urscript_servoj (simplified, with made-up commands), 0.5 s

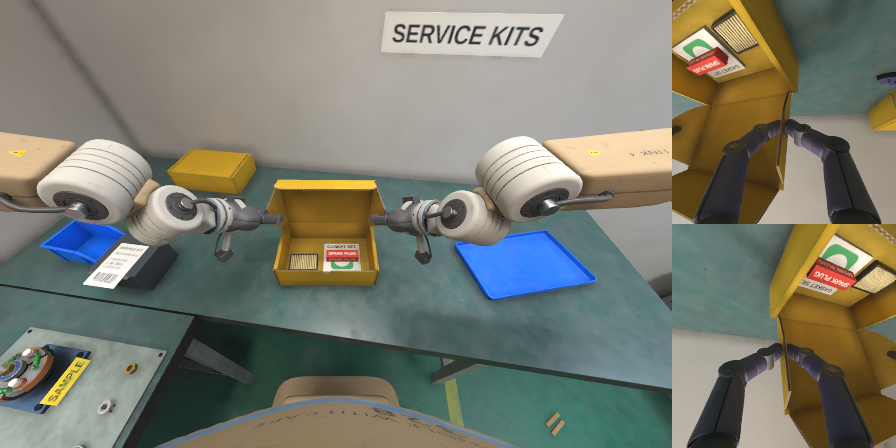R joints 101 31 -102 125 -57 -41 66, 463 -104 953, 66 33 -67, -37 92 10, 0, tips 0 -7 145, 0 6 146. L joints 110 40 -117 128 -40 -36 55, 466 147 954, 65 -35 -67, 39 91 -10, 0, tips 0 7 145, 0 -7 146. Torso joints 465. Base. Head 0 48. Camera 102 0 1332, 67 0 -75, 0 -100 0
right: servoj([1.7553, 0.5410, -1.7808, 2.1898, -0.9948, -0.7193, 1.1574])
right: rq_move(255)
right: set_thumb([0.000, -0.007, 0.145])
right: set_index([0.000, 0.006, 0.146])
left: servoj([1.9194, 0.6962, -2.0344, 2.2328, -0.6956, -0.6359, 0.9559])
left: rq_move(255)
left: set_thumb([0.000, 0.007, 0.145])
left: set_index([0.000, -0.007, 0.146])
set_torso([0.465])
set_base([0.000, 0.000, 0.0000])
set_head([-0.0016, 0.8393])

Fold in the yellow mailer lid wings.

right: servoj([1.7118, 0.3448, -1.8543, 2.2389, -1.1818, -0.9859, 1.7709])
right: set_thumb([0.000, 0.005, 0.140])
right: set_index([0.000, -0.012, 0.137])
left: servoj([1.8105, 0.5694, -2.0417, 2.3135, -0.7499, -0.9586, 1.3857])
left: set_thumb([0.000, -0.004, 0.140])
left: set_index([0.000, 0.010, 0.137])
set_torso([0.464])
set_base([0.000, 0.000, 0.0002])
